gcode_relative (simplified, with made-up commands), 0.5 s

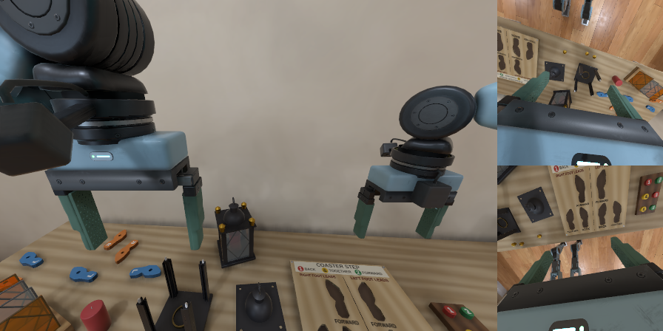R 438 -267 405, 0 0 -100, 0 -100 0, 110. L 345 123 477, 0 0 -100, 0 100 0, 110. Base. Head 0 20. Camera 187 1 624, 94 0 -34, 0 -100 0

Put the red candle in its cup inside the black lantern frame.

M100 (base) 18.4 23.0 -3.1
